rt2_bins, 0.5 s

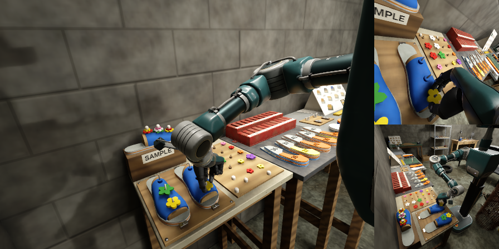R 435 76 70, 0 0 -100, 65 -76 0, 29, tips 13 24 124, 23 68 125, 6 69 125, -10 43 56, -22 42 51. Base. Camera 39 289 419, 87 -38 -32, -42 -90 -10

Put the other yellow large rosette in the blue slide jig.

0 129 127 141 128 128 128 162 127 119 129 129 134 129 128 134 129 128 128 128 128 128 128 128 128 128
